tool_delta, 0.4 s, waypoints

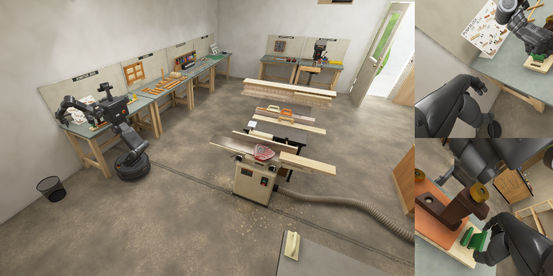R -1570 1361 2164, -9 98 -17, 84 -2 -53, 33, tips 16 13 124, 15 78 125, 6 44 66, -10 42 58, -21 40 53. L -1708 1224 1931, 0 100 0, 57 0 -82, 48, tips 15 -15 124, 24 -78 125, 6 -78 125, -10 -40 66, -21 -39 60. Base. Camera 2289, -1 59 80, 100 1 0

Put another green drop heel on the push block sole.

R502500501502492501485t500506500i501493499m500500500r500500501l500500500 L500500500500500500499t500500500i500500500m500500500r500500499l500500500 B500500500
